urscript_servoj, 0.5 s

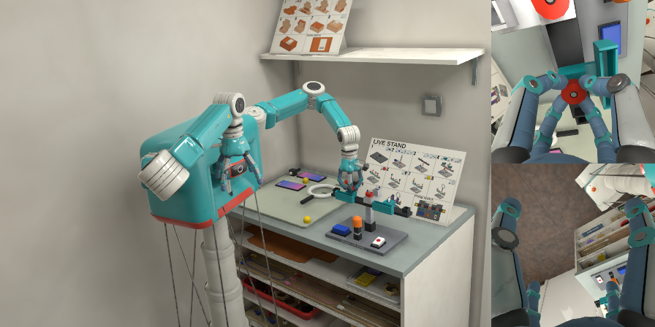R joints 92 66 -44 128 124 -108 1, 285 -209 453, 0 0 -100, 0 100 0, 126, tips 0 -73 123, 72 0 123, 0 72 123, -72 0 123. L joints 69 87 -85 116 -91 68 -28, 380 402 182, 0 0 -100, 32 -95 0, 20, tips 0 18 122, 17 0 122, 0 -16 123, -17 0 122. Torso joints 566. Base. Camera 1040 -1264 961, -53 78 -34, 84 53 -11
servoj([1.5990, 1.1462, -0.7641, 2.2258, 2.1658, -1.8805, 0.0090]) # right
rq_move(0) # right
set_thumb([0.000, -0.073, 0.123]) # right
set_index([0.072, 0.000, 0.123]) # right
set_middle([0.000, 0.072, 0.123]) # right
set_ring([-0.072, 0.000, 0.123]) # right
servoj([1.2030, 1.5233, -1.4818, 2.0271, -1.5841, 1.1790, -0.4897]) # left
rq_move(214) # left
set_thumb([0.000, 0.018, 0.122]) # left
set_index([0.017, 0.000, 0.122]) # left
set_middle([0.000, -0.016, 0.123]) # left
set_ring([-0.017, 0.000, 0.122]) # left
set_torso([0.566])
set_base([0.000, 0.000, 0.0000])

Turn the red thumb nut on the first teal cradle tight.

servoj([1.6000, 1.1471, -0.7633, 2.2257, 2.1673, -1.8812, 0.0091]) # right
servoj([1.2133, 1.5273, -1.4940, 2.0293, -1.5793, 1.1743, -1.5992]) # left
rq_move(244) # left
set_thumb([0.000, 0.005, 0.115]) # left
set_index([-0.003, 0.000, 0.111]) # left
set_middle([0.000, 0.004, 0.111]) # left
set_ring([0.002, 0.000, 0.112]) # left
set_base([0.000, 0.000, 0.0003])
